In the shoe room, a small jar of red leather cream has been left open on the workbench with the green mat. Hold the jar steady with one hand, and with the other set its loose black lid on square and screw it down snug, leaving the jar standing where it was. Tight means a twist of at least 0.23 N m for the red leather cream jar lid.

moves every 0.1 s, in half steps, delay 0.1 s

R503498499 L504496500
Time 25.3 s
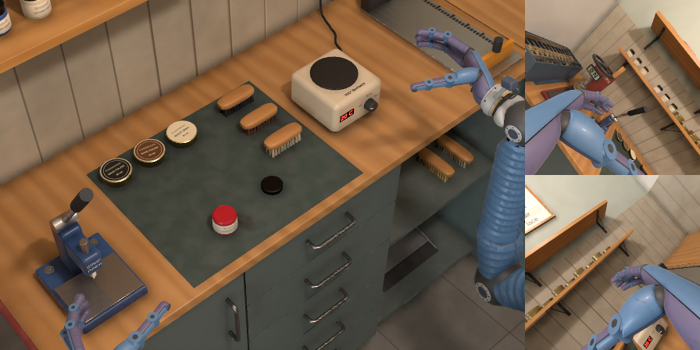C548 R572779568402495519520489597116t515473639i523611642m506611642r489611637e629907528 L443780431517497599597482483116t515527639i523389642m506389642r489389637e482889328

hold
L503496499r500512501
R504496500 Lr499550491
Li501500500r500572464
Lr502561437
Lr502528445
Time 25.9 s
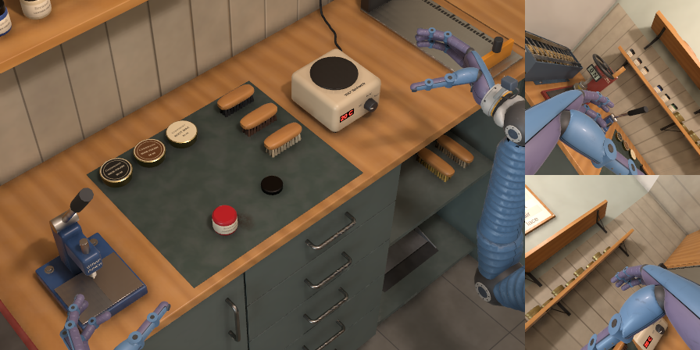C548 R572778568402495519520489597116t515473639i523611642m506611642r489611637e629907529 L443780431517497599597482483116t515527639i523389642m506389642r489440626e482889328

hold
hold
hold
hold
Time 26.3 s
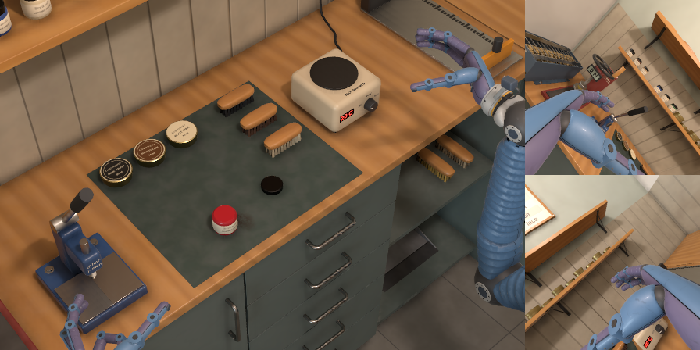C548 R572779568402495519520489597116t515473639i523611642m506611642r489611637e629907529 L443780431517497599597482483116t515527639i524389642m506389642r491468571e482889328

Rr500488501
Rr499450491
Ri501500500r500428464
Rr502439437
Rr502472445
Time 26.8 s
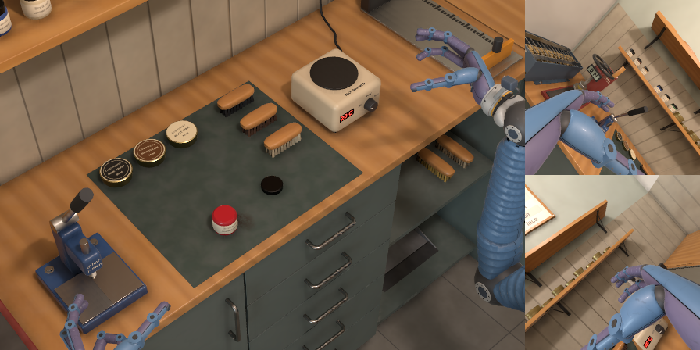C548 R572779568402495519520489597116t515473639i523611642m506611642r489560626e629907529 L443780431517497599597482483116t515527639i524389642m506389642r491468571e482889328

hold
hold
R500500500e508504502 L505498503t500499500
R483510498503496493500t500503501i500496500m500496500r500500499e548502525 L510506516499500502500t500496501i500504500m500504500
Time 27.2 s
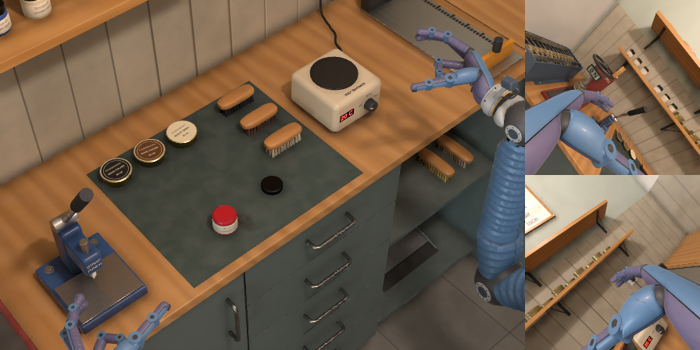C548 R572779568402495519520489597116t515473639i524611642m506611642r491532571e629907529 L443780431517497599597482483116t515527639i524389642m506389642r491468571e482889328

R464524496506490483500t500506502i500493500m500493500e586496548 L516516532498500504500t500493503i500507500m500507500
R444538495509484476500t500509502i500490500m500490500e579492543 L525526550496500505500t500491502i500510500m500510500
R427548494510480469500t500511502i500490500m500490500e570486543 L530536561496500505500t500490501i500510500m500511500
R421552493512478466500t500510503i500490500m500489500e556478540 L530542568496500505500t500487501i500502500m500502500r500500499
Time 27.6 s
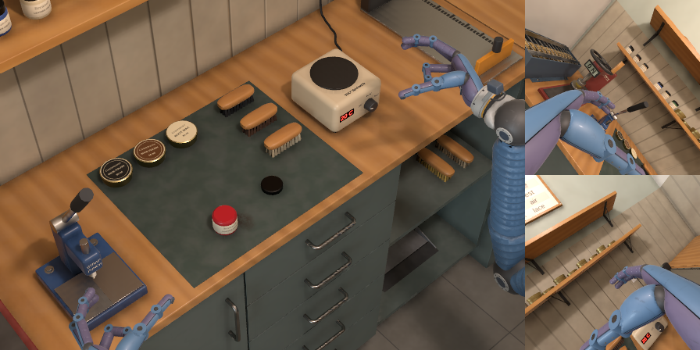C548 R564784567401505513512483598110t515478640i524603642m506604642r491532570e642906536 L446784437517499599597483483109t515521641i524396642m506396642r491468571e483890329

R423550494513476464500t500510502i500490500m500490500 L530542568496500505500t500477503i499507501m500507500r500500496
R426550493513476464500t500508500i500495500m500495500 L530542566495500506500t500501498i500503500m500503500r500500499
R428548492515478465500t500502499i499500500m501500500 L530542566495500506500t500507497r500500501
R431546491515478465500t500510501i499496500m500496500r500500498 L530540566495500506500
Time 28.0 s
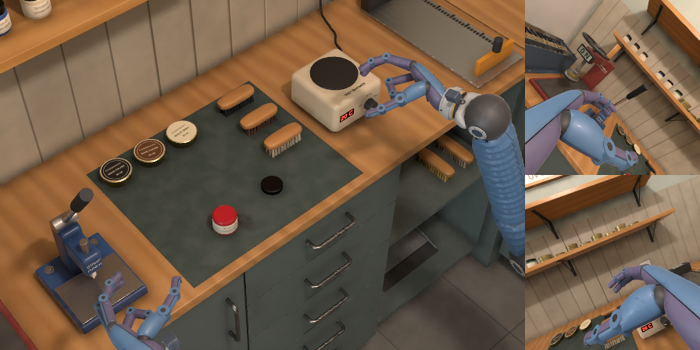C548 R547797565405530499491474596084t515492644i524591642m506592642r491532570e650901544 L451795452517503599598486484082t515502643i523405643m506405642r491468568e484894334

R433546492513478464500t500498499i500498500m500498500r501500500 L530540566495500506500t500503499
R435546493513478464500t500502497r500500501 L530542566495500506500
R438546495513478464500t500509501i500494500m500494499r500500499 L530542566495500506500t500499499
R441544494513478464500t500498498i500501500m500501500r500500501 L530542566495500506500
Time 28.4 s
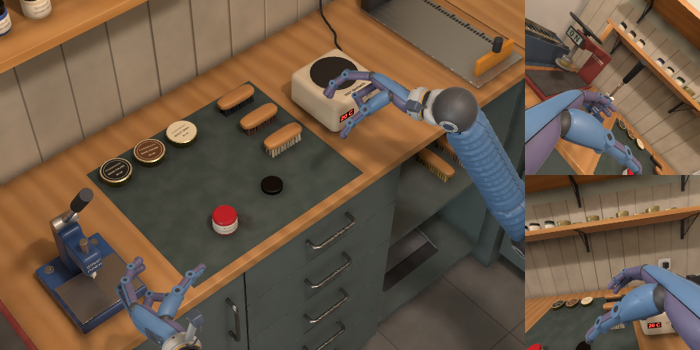C548 R533809563417554489469470590082t515493643i523589642m506590642r492532570e650893550 L457805466516508598598490484093t515513643i524404642m506405642r491468571e485898340

R444542493513478464500t500501500i500499500m500499500r500499500 L530542566493500505500t500501498
R446542492513478464500t500494498i500504500m500503501r500500501 L530544566492500507500
R448540493514478467500m500501500 L529544565494500508500
R450540494514478467500 L529544565494502508500
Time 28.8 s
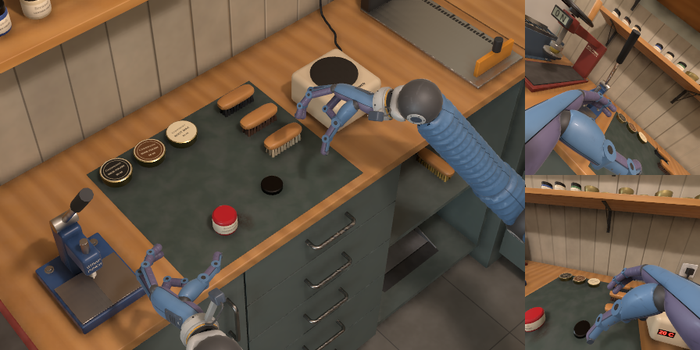C548 R521821562437575483447473580079t515495642i523588642m506588642r491531570e646883555 L463815481516513598599494485093t515513641i524404642m506405642r491468571e487903349

R454540494512478466500 L527544564492502507500e510518538
R456540494512478466500 L527546564492500507500e510516538
R461540494512478466500 L527546564491500509500e512518539
R463538493515480465500 L527546564490500511500e513518542
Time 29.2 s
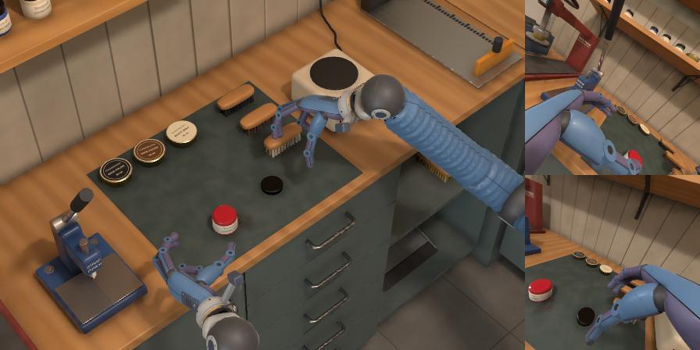C548 R511832560461590483429482568082t515493642i523590642m506590642r491531571e638873558 L468826495516519597599499484093t515512641i524404642m506405642r491468571e489907357

R465538494515480465500 L525546563490500511500e514516540
R468538493514478467500 L523550562490500511500e515516538
R471538495511478468500 L522550560490500511500e512514535
R478532496511482472500 L520544552490500511500
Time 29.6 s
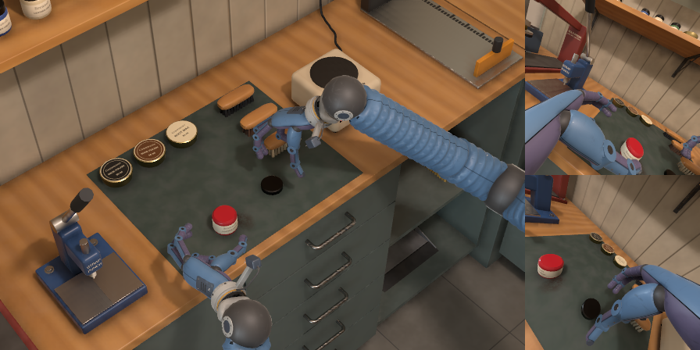C548 R505841559488599488416497554082t515493642i523590642m506590642r491531571e630863559 L473837509514527595599505484093t515512641i524404642m506405642r491468571e492910366

R485524495509486478500 L515534538490500511500
R491512496507490486500 L510522525491500509500
R495506497504494491500 L506514514
R500502500503498495500 L504504506499500502500
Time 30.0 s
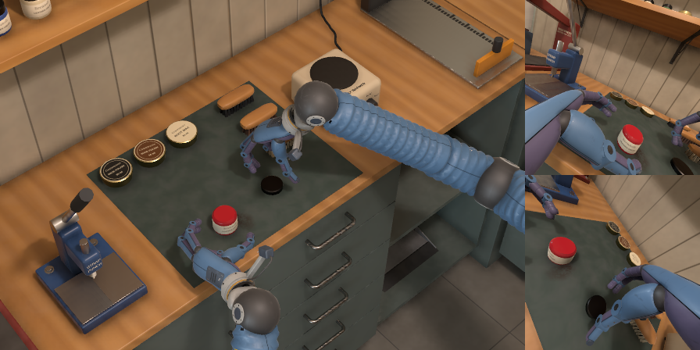C548 R501848559507600494411509545082t515493642i523590642m506590642r491531571e623858558 L476846517512535593598512483093t515512641i524404642m506405642r491468571e493911371

L504500502499500502500
hold
hold
R503496499
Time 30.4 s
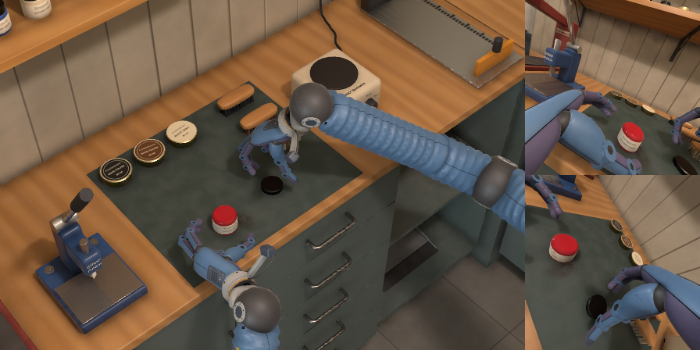C548 R501848559510599496411511544082t515493642i523590642m506590642r491531571e622857558 L476848518511536593598513483093t515512641i524404642m506405642r491468571e493912371

hold
R503494499 L503494499
R505492498 L504492500
L504492500
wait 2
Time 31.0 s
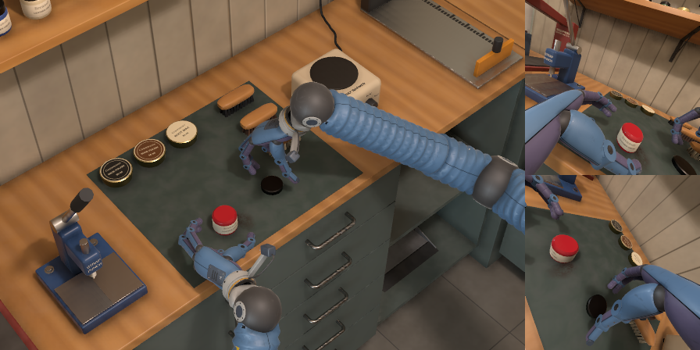C548 R501848559509599496411510544082t515493642i523590642m506590642r491531571e622857558 L476847518511536593598513483093t515512641i524404642m506405642r491468571e493911371

R506504501500492500500 L505506513t500500503i500502500m500502500
R511512501500484500500 L506514529t500495501i500505500m500505500
R513518502499482502500 L507520541t500494499
R511520501499482502500 L505520545i500505500m500505500e514508531
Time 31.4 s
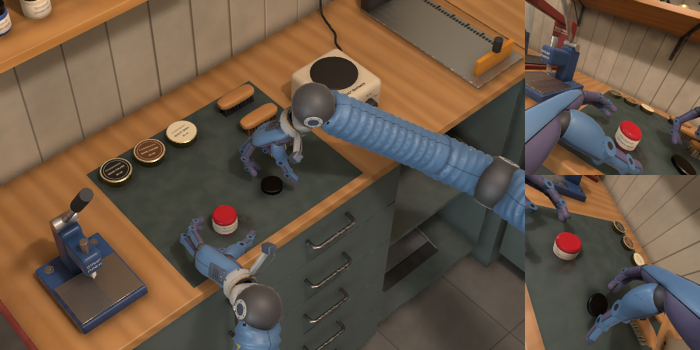C548 R502850559510599496408511539082t515493642i523590642m506590642r491531571e624858558 L476849521511536593598513483090t515512643i524406642m506407642r491468571e495913374

R507520499500484500500 L507518541i500505500m500505500e513508528
R505516498500488500500 L506512534i500505500m500505500e512508526
R503514499500492500500 L508510526i500505500m500505500e511508523
R503510499500494500500 L507506519t500495499i500505500m500505500e509506518
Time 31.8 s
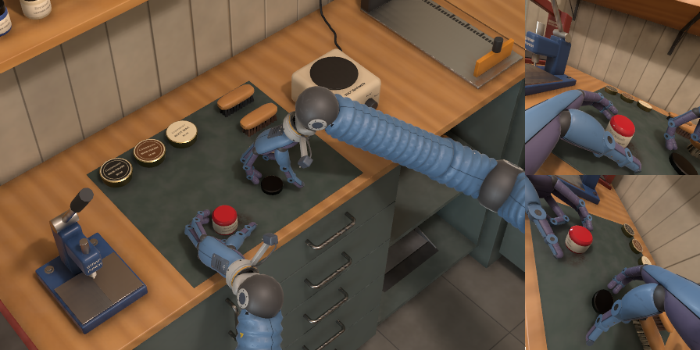C548 R503854559510599497405510528082t515493642i523590642m506590642r491531571e626861558 L477854530511536593598513483082t515510643i524413642m506413642r491468571e497914380

R503510499 L504502511t500495501i500505500m500505500e506504510
R504512500 Lt500495501i500505500m501505500e502502505
R504514500i501500500 Lt500496501i500505500m501505500
Lt500496501i500505500m500501500
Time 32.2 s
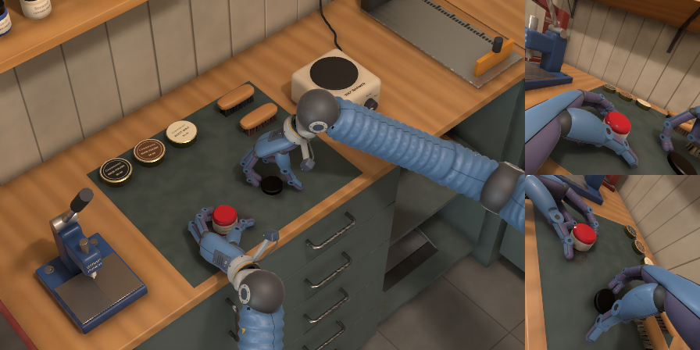C548 R503856559509600498404509525082t515493642i523590642m506589642r491531571e627862558 L478855533511536593598513483070t515504642i524419642m506419642r491468571e498915382

Rm500501501 Lt500495501i500505500m500499500
Ri501500501 Li500505500
Ri501498501m500499501 Lt500496500i500499500
R503512499t500503500i500494501m500495501 Lt500498500i500502499m500502499
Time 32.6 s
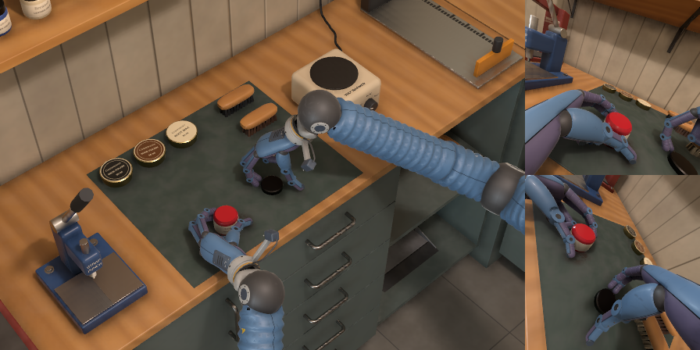C548 R503856559508600498404508525082t515493642i523590641m507589641r491531571e628863558 L477855533511536593598513483062t515499643i524424642m506420642r491468571e498915382

R503514499 Lt500491502i499506499m500506499r500500497
R504516500t500503501 Lt500486503i499511498m500509498r500500496
Rt500505501i500495501m500495501 Lt500483503i499511498m500509498
R507518499i500495501 Lt501483502i499513498m499509498r500499496
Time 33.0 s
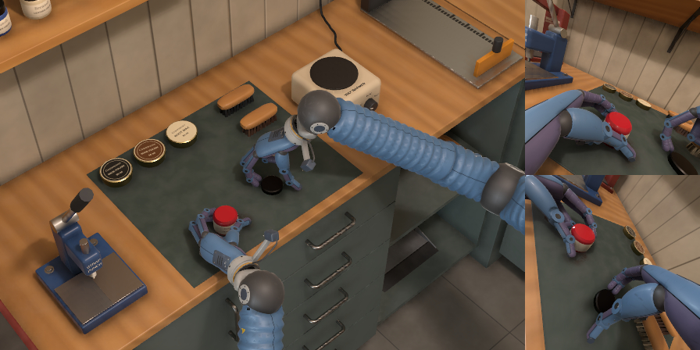C548 R503856559507600498404507525077t515496642i523588642m507587642r491531571e628863558 L477855533511536593598513483057t515496644i524424642m507423642r491468568e498915382

R505520498t500504500m500495500 Lm499510498r500499496
Rt500504500 Lt501486501i498513497
Rt500505500i500495500m500495500 Lr500499497
Rt500505501m500495501 Lr500499497
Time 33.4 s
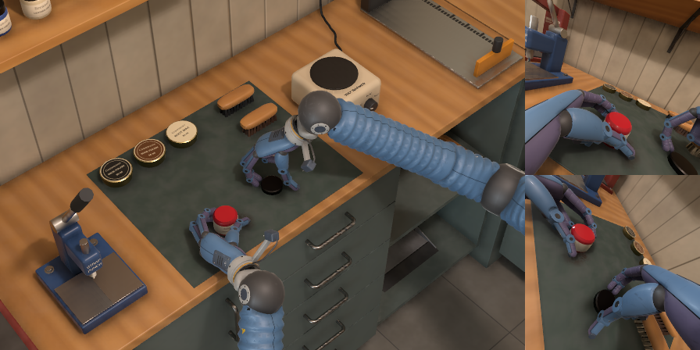C548 R503856559506600498404507525069t515502643i523587642m507585642r491531571e628863558 L477855532511536593598513484055t515494645i524425643m506423642r491467563e498915382

Rt499505501
Rt499505500m500495500 L503496499501500498500r500499497
hold
Rt500504500 L504496502
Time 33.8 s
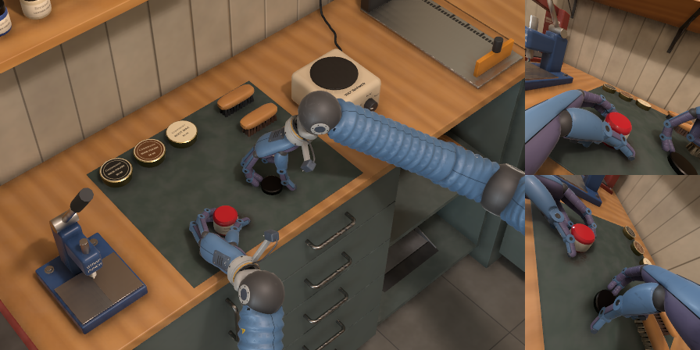C548 R503856559506600498404507526061t515508644i523587641m507583642r491531571e628863558 L477855532511535593598512484055t514495644i524425643m506424642r491466560e498915382

Rt500505500i500499501m500496500 Lm500509498r500498499
R507518499t500505500m500496500
Rt500505500
Rt500505500m500496501
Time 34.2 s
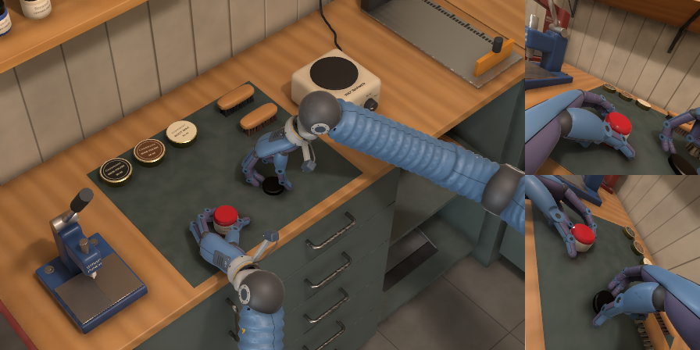C548 R503857559506600498404507525053t515516644i523588641m507579641r491531571e628864558 L478855533511535593598512484055t514495644i524425643m506424642r491464558e498915382

Rt500502500m500499500
Rt500506501i500495502m500497500r500500498
Rt500511501i500493501m500495499r500500496
Rt500512501i500492501
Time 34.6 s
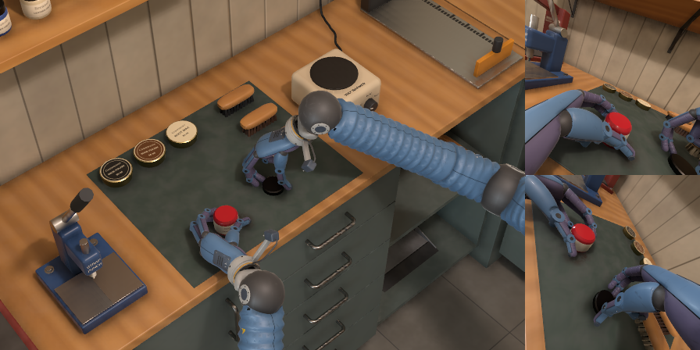C548 R503856559507600498404507525050t515518644i523588641m507578641r491532570e628864558 L478855533511535593598512484055t514495644i524425643m506424642r491464558e498915382

Rm500494499r500500496
Rr500501496
hold
Rr500501497
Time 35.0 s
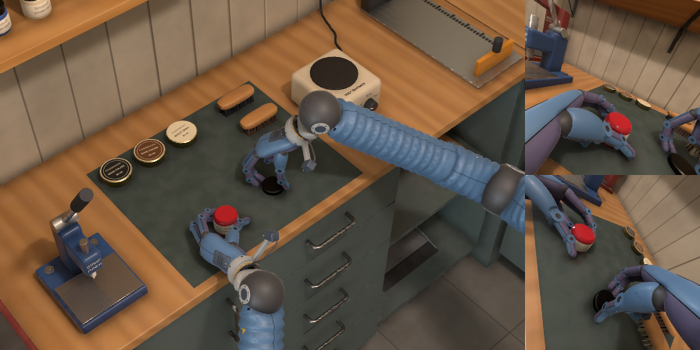C548 R503856559507600498404507526048t515521645i523588641m507579642r491532565e628864558 L478855533511535593598512484055t514495644i524425643m506424642r491464558e498915382

Rr500501497
hold
Rr500501497
hold
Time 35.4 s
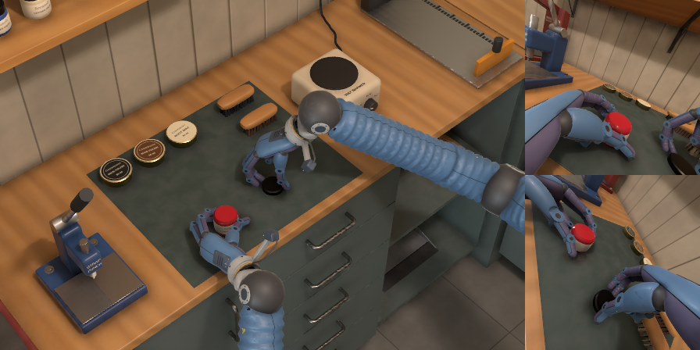C548 R503856559507600498404507526048t515521645i523588641m507579642r491533561e628864558 L478855533511535593598512484055t514495644i524425643m506424642r491464558e498915382

Rr500501498
R505516498r500502499
R502494496500496496500
R495468496500490500500 L502498501
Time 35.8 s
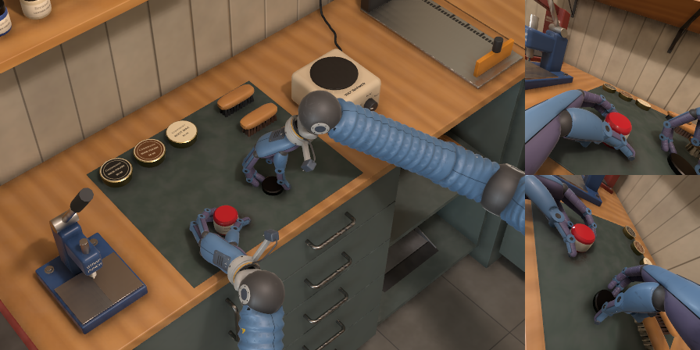C548 R503856559507600498404507525047t515521645i523588641m507579642r491535558e628863558 L478855533511535593598512484055t514495644i524425643m506424642r491464558e498915382

R484444483500484500500e471464500 L503498499
R473434469500480500500t501508500i500497500m500492499e458454495
R461444457500480500500t500507499i500495500m500495500
R455458450500480500500t500494499i501500500m500501501r500496509
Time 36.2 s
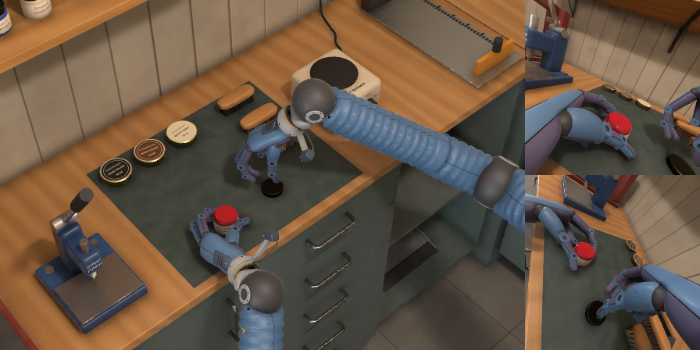C548 R498846555506600499401506513030t515530645i523579642m507571641r491536558e623857558 L478855533511535593598512484055t515495644i524425642m506424642r491464558e498915382

R470476466500486500500t499495499i500498500m500500501r500496512
R491488487t500499499i500496500m500497501
hold
R504496500t500505499i500496500m500495500 L504496500
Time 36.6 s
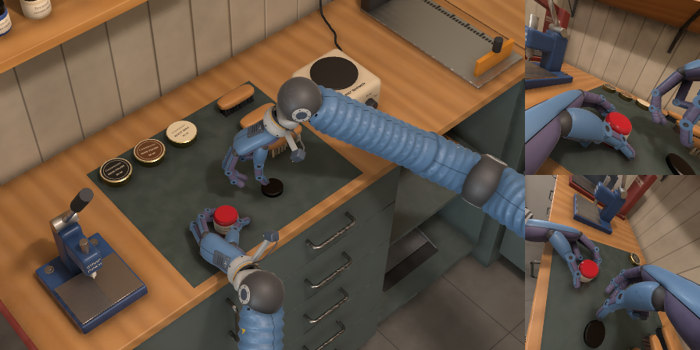C548 R493842549507600499400507505028t515529644i523575642m507569642r491532570e615853555 L478855533511535593598512483055t515495644i524425642m506424642r491464558e498915382

Rt500505499i500496500m500495500 L503496499
Rt500505499i500496500m500495500
R503498499t500505499i500496500m500495500
Ri500496500m500495500
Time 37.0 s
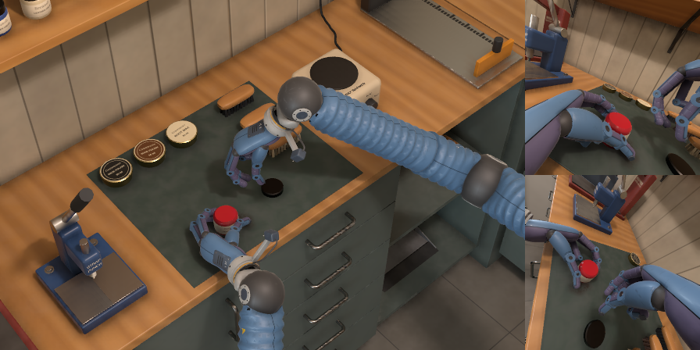C548 R493842549507600499400507505015t515537643i523570642m507563642r491532570e615853555 L478855533511535593598512484055t514495644i524425642m506424642r491464558e498915382

Ri500496500m500495500
Ri500496500m500495500
Ri500496500m500495500
Ri500496500m500495500
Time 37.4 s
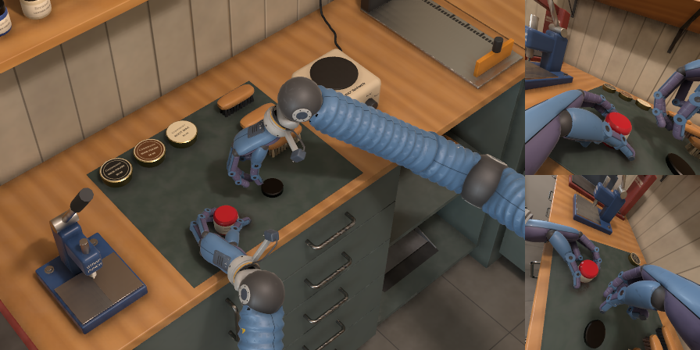C548 R493842549507600499400507506006t515540643i523565642m507556642r491532570e615853555 L478855533511535593598512484055t514495644i524425642m506424642r491464558e498915382

Ri500496500m500495500
Rt499494501i500493501m500498500
R507498503t499488501i500493500m500503500
R514498509t500486501i500499500m500507500
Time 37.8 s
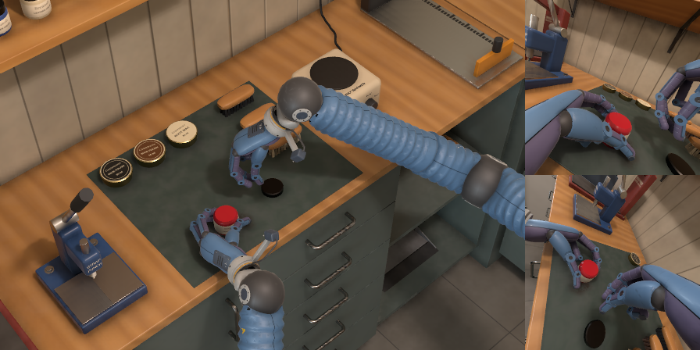C548 R493842549507600499400507506004t515536643i524558643m507551642r491532570e615853555 L478855533511535593598512484055t514495644i524425642m506424642r491464558e498915382

R518498513t500487501i500505500m500510500
R520498514499500497500t500488500i500509500m500511500
R522500515t500488500i500510500m500511500
R522500515t500488500i500511500m500511500
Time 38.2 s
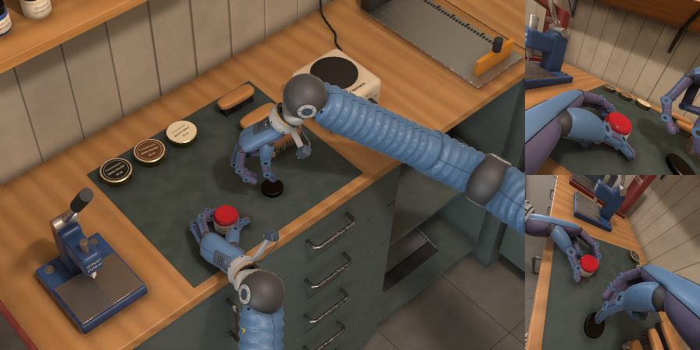C548 R496842552508600499400508505028t515520644i523563642m507564642r491532570e618853557 L478855533511535593598512484055t514495644i524425642m506424642r491464558e498915382

R521502512t500488499i500511500m500511500 Lt502486502i499512498m500508498
R521502512t500488499i500511500m500511500
R519504511498498499500t500489498i500511500m500511500
R518506513t500489498i500511500m500510500
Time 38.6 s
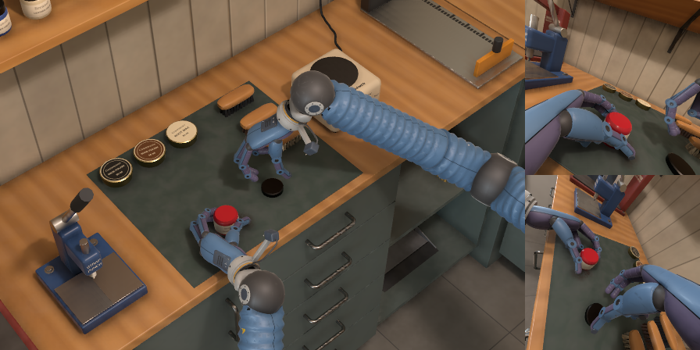C548 R500843554508600499400508505057t515505644i524578642m507578642r491532570e621855558 L478855533511535593598512484055t515494645i524425643m506424642r491464558e498915382

R518510513499500497500t500489498i500510500m500510500
R517512510i500507500
R512514508498500499500
R509514504498500499500
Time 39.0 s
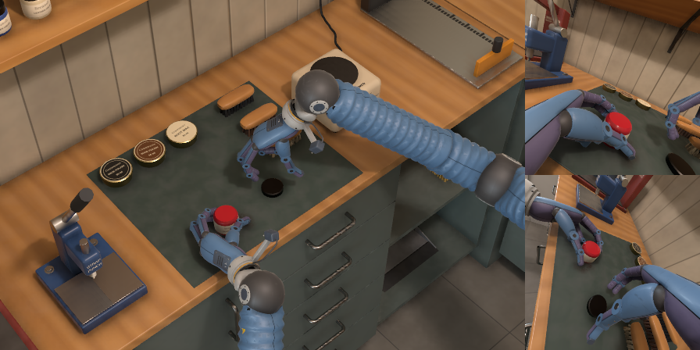C548 R503846557509600498401509505081t515494642i524589642m507589642r491532570e624856559 L478855533511535593598512484055t515494645i524425643m506424642r491464558e498915382

R505510503
R504508502498500499500
hold
Lt500487501
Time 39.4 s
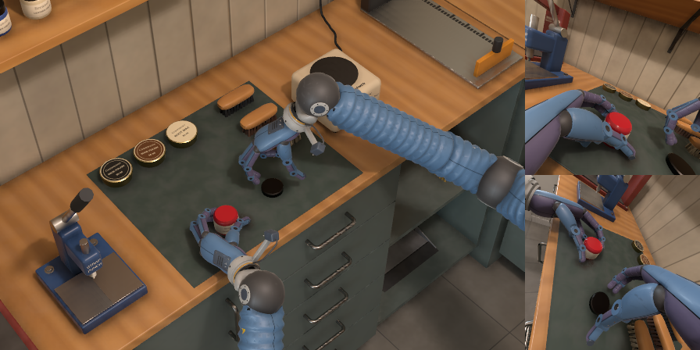C548 R504849558510599497401510505082t515493641i524590642m507590642r491532570e625858559 L478855533511535593598512484055t515494645i524425643m506424642r491464558e498915382

R503496499
hold
hold
R503506499
